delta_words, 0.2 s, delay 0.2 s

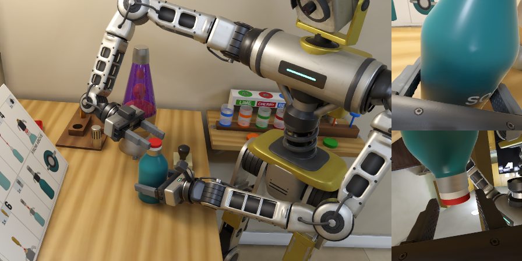R -54 537 821, 85 15 -50, 51 0 86, 52. L -59 676 826, -84 23 49, 51 0 86, 82. Base. Camera 728, 6 52 85, 99 -11 0

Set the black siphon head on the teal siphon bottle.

R left 34 up 24 away 24 tipnear 1 tipleft 2 L up 1 tipaway 0 close 12 B500500500
